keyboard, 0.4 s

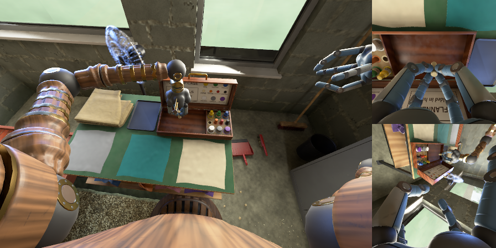R 537 386 469, -80 56 22, -28 -67 69, 40, tips 0 -30 179, 146 0 157, 0 30 179, -146 0 157. L -41 666 503, 0 100 0, -76 0 -65, 13, tips 0 17 179, 16 0 179, 0 -16 179, -17 0 179. Camera 1629, 0 85 53, 100 0 0

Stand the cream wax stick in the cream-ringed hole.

R> x1 L> d74 s8 x13
